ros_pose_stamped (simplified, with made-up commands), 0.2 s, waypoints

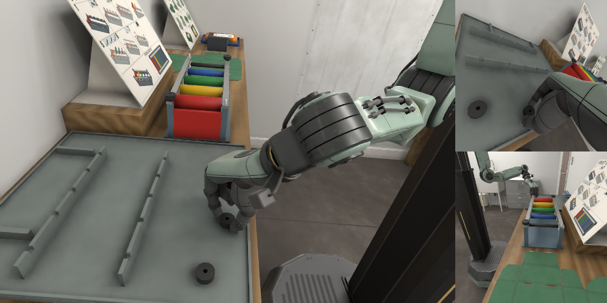R 457 163 890, 0 0 -100, 70 -72 0, 12, tips 20 34 148, 21 78 150, 8 52 86, -13 48 76. Base. Camera 485 516 1268, -4 -83 -55, -100 0 8
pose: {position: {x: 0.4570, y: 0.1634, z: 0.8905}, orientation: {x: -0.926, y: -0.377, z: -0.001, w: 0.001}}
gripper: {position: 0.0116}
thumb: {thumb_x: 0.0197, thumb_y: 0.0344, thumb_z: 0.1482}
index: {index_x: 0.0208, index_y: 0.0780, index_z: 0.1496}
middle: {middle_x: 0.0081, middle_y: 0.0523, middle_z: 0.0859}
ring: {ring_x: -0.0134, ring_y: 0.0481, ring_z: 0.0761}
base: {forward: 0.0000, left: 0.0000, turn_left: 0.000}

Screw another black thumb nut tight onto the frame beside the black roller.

pose: {position: {x: 0.4571, y: 0.1635, z: 0.9142}, orientation: {x: -0.925, y: -0.379, z: -0.002, w: 0.001}}
gripper: {position: 0.0000}
thumb: {thumb_x: 0.0207, thumb_y: 0.0452, thumb_z: 0.1453}
index: {index_x: 0.0226, index_y: 0.0671, index_z: 0.1467}
middle: {middle_x: 0.0081, middle_y: 0.0523, middle_z: 0.0821}
ring: {ring_x: -0.0134, ring_y: 0.0481, ring_z: 0.0732}
